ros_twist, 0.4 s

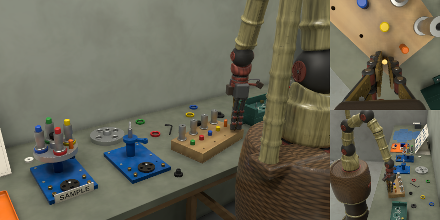R 438 -71 67, 0 1 -100, 95 -32 0, 10. Base. Camera -548 717 618, 84 -40 -37, -43 -90 1

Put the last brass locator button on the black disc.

twist: {linear: {x: -0.014, y: 0.089, z: 0.107}, angular: {x: -0.01, y: 0.01, z: 0.37}}
gripper: {position: 0.000}
cmd_vel: {linear: {x: 0.000, y: 0.000}, angular: {z: 0.000}}
